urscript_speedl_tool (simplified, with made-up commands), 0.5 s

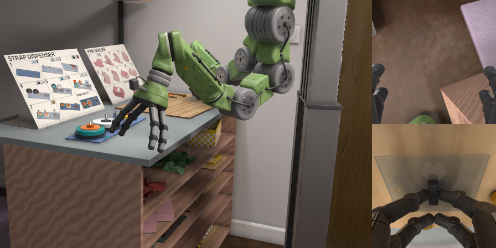R 89 416 2313, 15 94 31, -90 0 44, 9, tips 19 -13 146, 18 12 145, -18 7 144, -18 -8 144. L -119 316 1101, -33 91 -26, -75 -8 66, 126, tips 18 74 147, 18 -74 147, -18 -74 147, -18 74 147. Base. Camera 449, 1 24 97, 100 -3 0

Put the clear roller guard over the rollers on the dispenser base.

right: speedl(in_tool([0.006, 0.006, -0.061, -0.04, 0.00, -0.13]), a=5)
right: rq_move(255)
right: set_thumb([0.000, 0.003, -0.001])
right: set_index([0.000, 0.000, 0.000])
right: set_middle([0.000, -0.003, -0.001])
right: set_ring([0.000, 0.000, 0.000])
left: speedl(in_tool([0.000, 0.000, 0.000, 0.00, 0.00, 0.00]), a=5)
left: rq_move(0)
left: set_thumb([0.000, 0.000, 0.000])
left: set_index([0.000, 0.000, 0.000])
left: set_middle([0.000, 0.000, 0.000])
left: set_ring([0.000, 0.000, 0.000])
set_base([0.000, 0.000, 0.000])
